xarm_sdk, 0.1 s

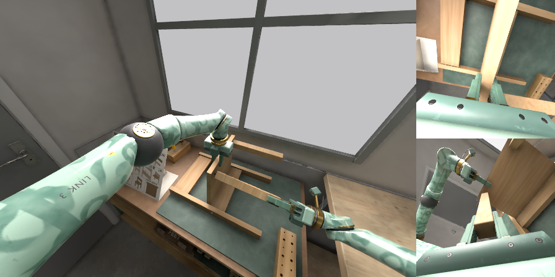R 413 -205 254, 41 91 2, 62 -26 -74, 32. L 562 -11 275, -1 1 -100, -41 -91 0, 20. Base. Head 3 36. Camera 120 5 734, 80 5 -59, 6 -100 0
right.set_servo_cartesian([413.5, -205.1, 254.0, -88.2, -42.3, -25.4])
right.set_gripper_position(244)
left.set_servo_cartesian([561.6, -10.7, 274.8, -179.8, 0.4, -24.0])
left.set_gripper_position(153)
base.move(0.0, 0.0, 0.0)
head.move(3.4, 36.4)

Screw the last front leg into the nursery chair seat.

right.set_servo_cartesian([414.0, -205.3, 258.8, -89.7, -30.5, -24.0])
right.set_gripper_position(0)
left.set_servo_cartesian([561.1, -12.2, 275.2, -180.0, 0.3, -24.3])
left.set_gripper_position(0)
base.move(0.0, 0.1, 0.0)
